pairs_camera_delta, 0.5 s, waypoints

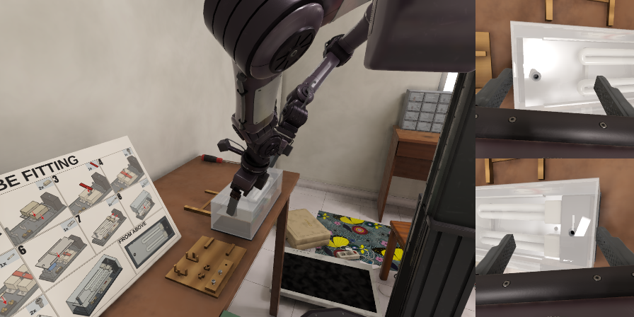R 96 40 917, -45 88 14, 27 -1 96, 104. L 9 108 740, -23 72 65, 47 -50 73, 105. Base. Camera 454, 2 -94 -35

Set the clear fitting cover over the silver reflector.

R: position x=+2 y=-3 z=+3 rotation rx=-1.1 ry=-0.6 rz=+0.0 grip=-1 | L: position x=-1 y=+0 z=-5 rotation rx=+0.8 ry=+0.7 rz=-0.5 grip=-1 | base forward=+0 left=+0 turn_left=+0.0
